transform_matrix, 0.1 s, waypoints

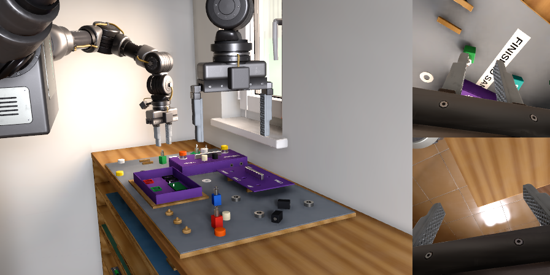R 450 -376 273, -1 0 -100, 100 0 -1, 110. L 465 443 87, 0 0 -100, 89 45 0, 36. Base. Camera 209 -1072 420, 26 94 -21, 96 -27 -4
right matrix: 0.003 1.000 -0.008 0.450 1.000 -0.003 -0.001 -0.376 -0.001 -0.008 -1.000 0.273; gripper: 0.110
left matrix: -0.448 0.894 0.001 0.465 0.894 0.448 0.005 0.443 0.004 0.003 -1.000 0.087; gripper: 0.036
base: 0.000 0.000 0.000

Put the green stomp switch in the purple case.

right matrix: 0.003 1.000 -0.008 0.450 1.000 -0.003 -0.001 -0.375 -0.001 -0.008 -1.000 0.274
left matrix: -0.442 0.897 0.000 0.462 0.897 0.442 0.003 0.438 0.002 0.002 -1.000 0.086
base: 0.000 0.000 -0.001
